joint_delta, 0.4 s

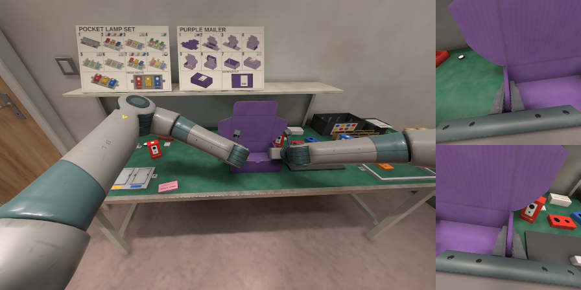R joints 104 33 -125 105 27 -45 98, 791 -144 26, 80 18 -57, 23 -97 0, 10. L joints 100 16 -117 106 39 -83 117, 742 75 25, 80 19 -58, 23 -97 0, 11. Torso joints 547. Base. Camera 137 17 491, 81 16 -57, 19 -98 0

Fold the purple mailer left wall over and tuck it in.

R561515492546556493477521 L546515544526597489463521 T502 B500500500
